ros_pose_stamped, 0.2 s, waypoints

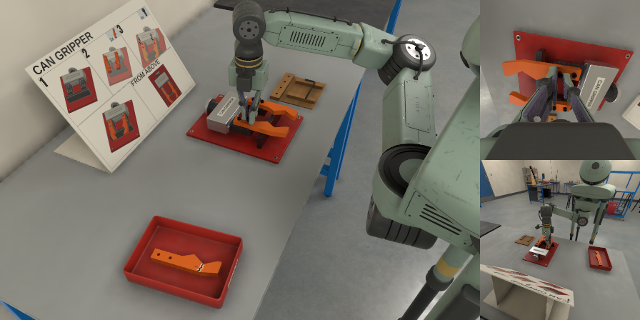R 662 -120 86, 0 -1 -100, 93 37 0, 9. Base. Camera 185 507 712, 44 -55 -71, -79 -62 -2
pose: {position: {x: 0.6619, y: -0.1200, z: 0.0860}, orientation: {x: 0.563, y: 0.826, z: -0.003, w: 0.000}}
gripper: {position: 0.0085}
base: {forward: 0.0000, left: 0.0000, turn_left: 0.000}

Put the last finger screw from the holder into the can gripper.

pose: {position: {x: 0.6619, y: -0.1200, z: 0.0820}, orientation: {x: 0.563, y: 0.826, z: -0.003, w: 0.000}}
gripper: {position: 0.0060}
